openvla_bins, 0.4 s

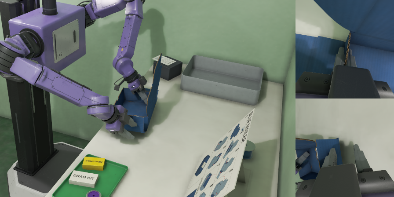R -64 124 1432, 52 48 71, -17 87 -46, 43. L 0 8 1735, 54 78 33, -15 47 -87, 6. Base. Camera 1670, 7 -86 -51

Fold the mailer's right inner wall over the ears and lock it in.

136 98 162 123 128 129 119 128 128 128 129 129 128 1 128 128 128
